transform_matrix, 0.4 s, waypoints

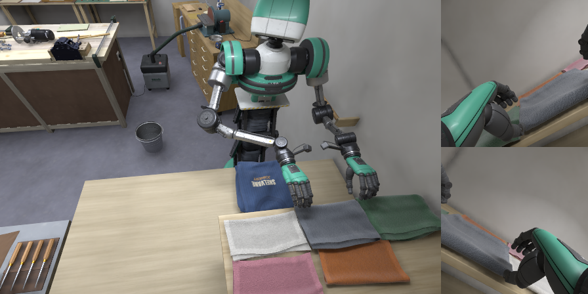R 646 -33 409, 69 9 -72, 72 0 69, 45, tips 15 17 125, 21 77 125, 4 77 125, -13 78 122, -27 80 109. L 645 176 413, 68 -10 -72, -73 0 -69, 46, tips 15 -17 125, 21 -77 126, 4 -77 125, -13 -78 121, -28 -80 109. Base. Camera 950 -395 1126, -63 11 -77, 14 99 2
right matrix: -0.057 0.725 0.687 0.646 0.996 -0.005 0.088 -0.033 0.067 0.689 -0.722 0.409; gripper: 0.045; thumb: 0.015 0.017 0.125; index: 0.021 0.077 0.125; middle: 0.004 0.077 0.125; ring: -0.013 0.078 0.122; little: -0.027 0.080 0.109
left matrix: -0.070 -0.726 0.685 0.645 -0.995 0.000 -0.101 0.176 0.073 -0.688 -0.722 0.413; gripper: 0.046; thumb: 0.015 -0.017 0.125; index: 0.021 -0.077 0.126; middle: 0.004 -0.077 0.125; ring: -0.013 -0.078 0.121; little: -0.028 -0.080 0.109
base: 0.000 0.000 0.000

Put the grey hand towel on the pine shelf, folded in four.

right matrix: -0.054 0.754 0.654 0.639 0.996 -0.006 0.090 -0.033 0.072 0.657 -0.751 0.416; gripper: 0.049; thumb: 0.015 0.014 0.125; index: 0.021 0.079 0.125; middle: 0.004 0.079 0.125; ring: -0.013 0.080 0.122; little: -0.027 0.082 0.109
left matrix: -0.067 -0.747 0.661 0.637 -0.995 0.003 -0.098 0.176 0.071 -0.665 -0.744 0.420; gripper: 0.049; thumb: 0.015 -0.015 0.125; index: 0.021 -0.079 0.126; middle: 0.004 -0.079 0.125; ring: -0.013 -0.080 0.121; little: -0.028 -0.082 0.109
